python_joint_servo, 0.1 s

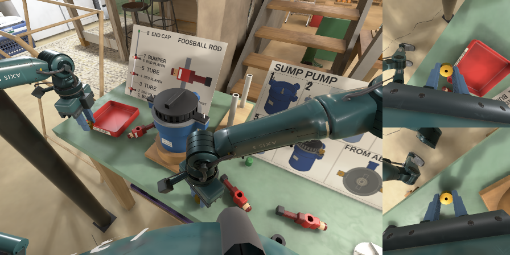R joints 91 4 -115 104 -96 65 -37, 327 38 27, 0 0 -100, 66 75 0, 26. L joints 91 66 -105 84 -88 77 113, 476 438 87, -1 0 -100, 99 11 -1, 26. Torso joints 394. Base. Head 11 46. Camera 108 16 523, 68 14 -72, 20 -98 0
right.servo_j([1.580, 0.067, -2.015, 1.812, -1.673, 1.142, -0.654])
right.gripper.move(0.026)
left.servo_j([1.584, 1.155, -1.826, 1.458, -1.533, 1.338, 1.974])
left.gripper.move(0.026)
torso.move(0.394)
base.move(0.000, 0.000, 0.000)
head.move(0.200, 0.798)

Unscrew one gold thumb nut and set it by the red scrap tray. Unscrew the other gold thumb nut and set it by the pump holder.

right.servo_j([1.562, 0.064, -2.029, 1.799, -1.690, 1.129, -0.659])
right.gripper.move(0.000)
left.servo_j([1.503, 1.148, -1.839, 1.403, -1.541, 1.249, 1.931])
left.gripper.move(0.000)
